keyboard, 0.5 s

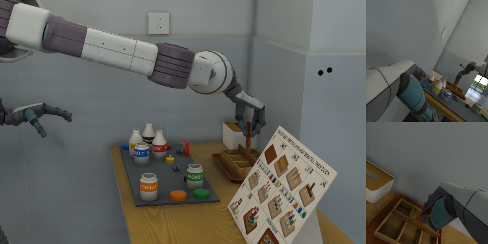R 259 523 1912, 3 100 2, 98 -3 20, 0, tips 21 46 152, 33 67 154, 9 67 154. L -477 533 1982, 85 38 -37, -49 29 -82, 119, tips 21 14 152, 30 -130 154, 6 -130 154. Base. Camera 672, 1 25 97, 100 -2 0

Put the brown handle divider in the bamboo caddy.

R> f13 x1
